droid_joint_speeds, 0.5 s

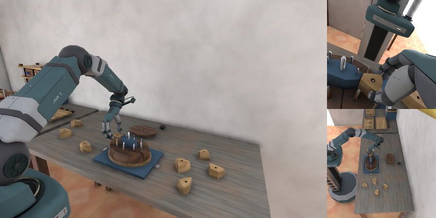R joints -9 50 74 98 -153, 515 47 108, -10 -30 -95, -98 21 4, 36, tips 16 20 124, 24 70 125, 6 72 126. Torso joints 596. Base. Camera -93 -431 514, 88 33 -34, 36 -93 3

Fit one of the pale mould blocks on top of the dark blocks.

[0.00, 0.00, 0.00, 0.00, 0.00, 0.53, -0.003, -0.042, 0.007, 0.002, 0.024, 0.004, 0.002, 0.030, 0.006, 0.000, 0.000, 0.000, 0.000]
